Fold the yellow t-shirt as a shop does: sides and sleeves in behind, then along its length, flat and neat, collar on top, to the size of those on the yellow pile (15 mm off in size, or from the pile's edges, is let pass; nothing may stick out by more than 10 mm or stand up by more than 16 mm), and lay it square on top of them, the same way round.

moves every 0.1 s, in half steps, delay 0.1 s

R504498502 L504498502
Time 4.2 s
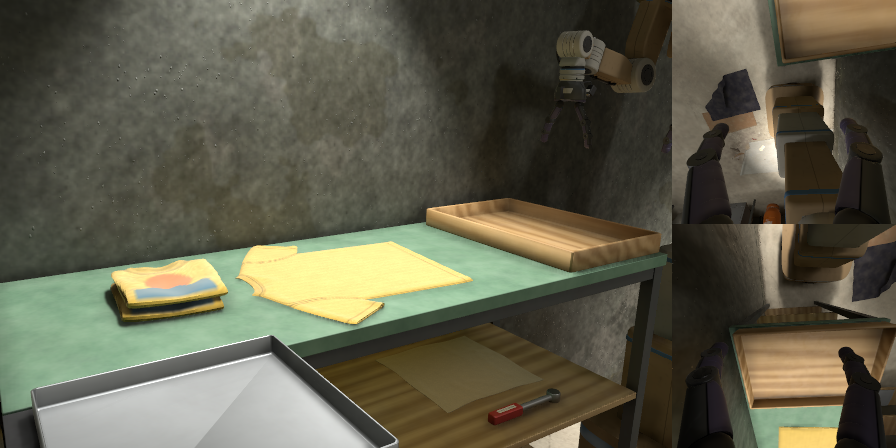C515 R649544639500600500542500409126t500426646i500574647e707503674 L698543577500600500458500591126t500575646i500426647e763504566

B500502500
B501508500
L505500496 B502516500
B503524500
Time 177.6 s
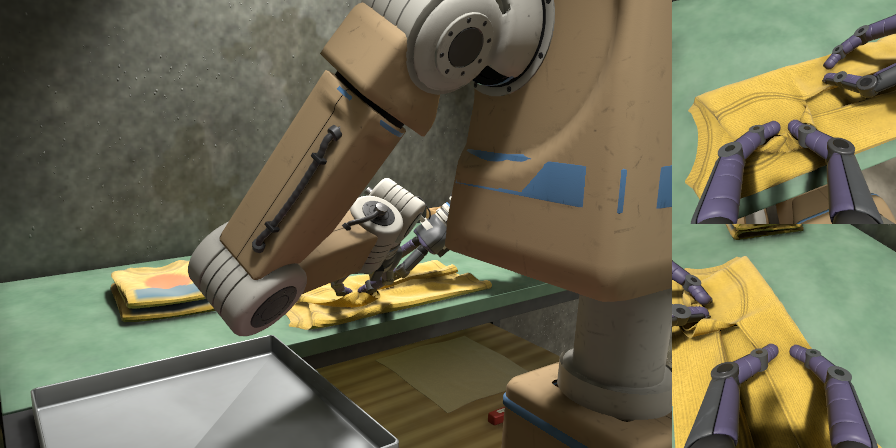C515 R522595511426567499498500600012t500485646i500514647e627549496 L508591482484573567597500523008t500513646i500488646e477554390

Ri500500499 L510496476499508498500
L509496481499510498500
L507498485500508500500
L504498492500506500500
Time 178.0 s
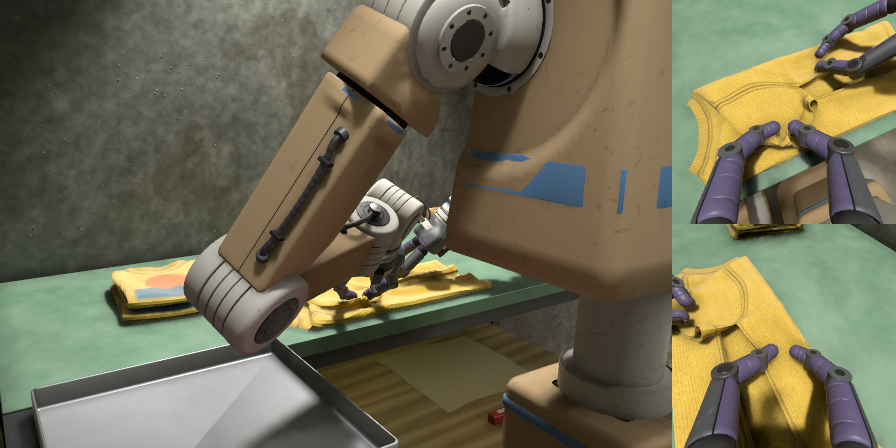C515 R522595511426567499498500600012t500485646i500514646e627549496 L510591478489573567599500516008t500513646i500488646e479556382

hold
Ri500500501
hold
hold
hold
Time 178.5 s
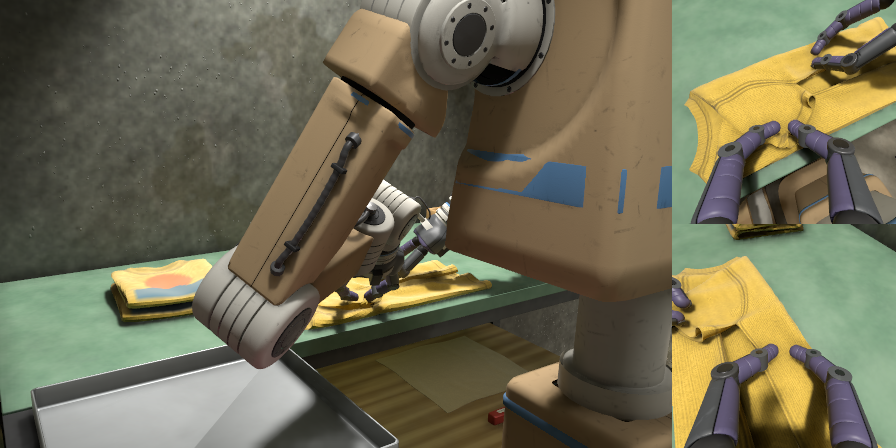C515 R522595511426567499498500600012t500485646i500514647e627549496 L510591477491573567599499514008t500513646i500488646e481557380

L503500498
hold
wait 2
L504500505
L504502512
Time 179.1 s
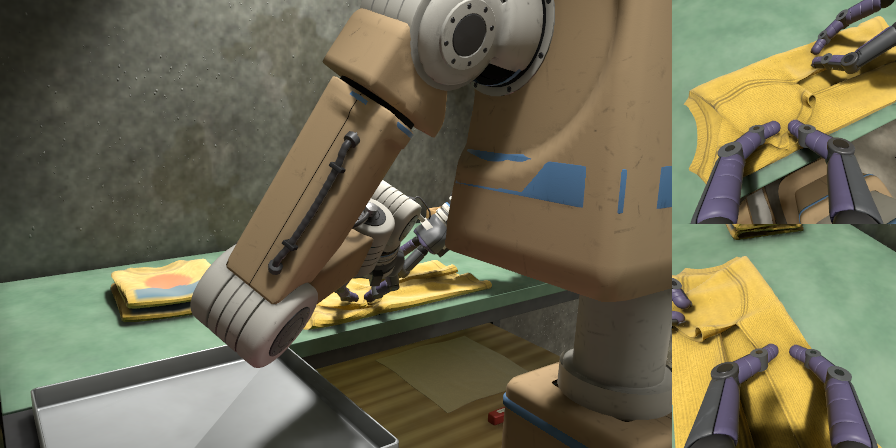C515 R522595511426567499498500600012t500485646i500514647e627549496 L510591477491573567599500514008t500513646i500488646e480557380

L505502516
L507502520
L513500518
L515502514
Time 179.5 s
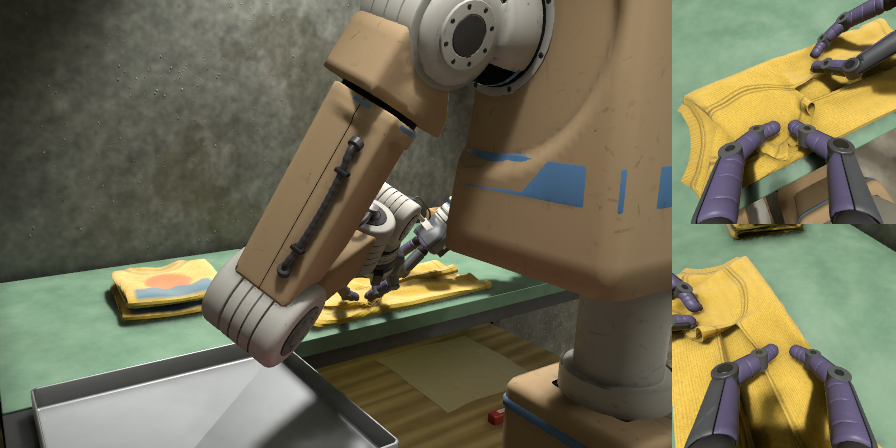C515 R522595511426567499498500600012t500485646i500514647e627549496 L511592481491573567599499514008t500513646i500488646e483558383

L517502513
L517502513
L516500508
Ri500500499 L515500507
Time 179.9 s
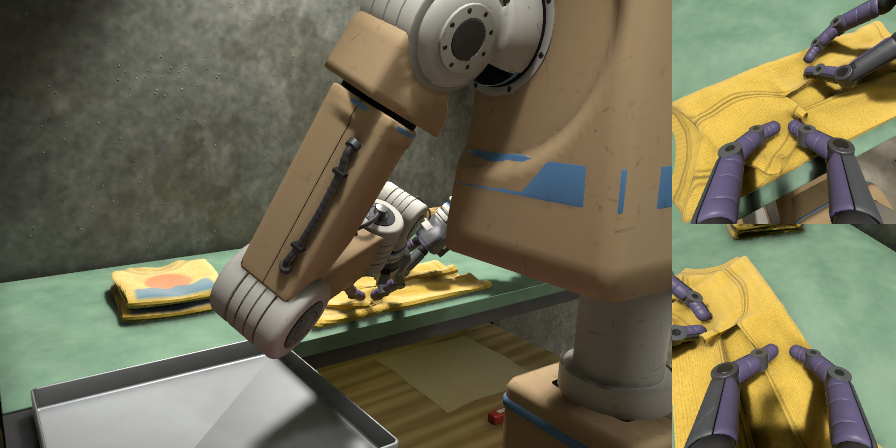C515 R522595511426567499498500600012t500485646i500514647e627549496 L514593484491573567599500514008t500513646i500488646e483558387

L512500506
L508500504
Ri500501500 L506500501
L504500499
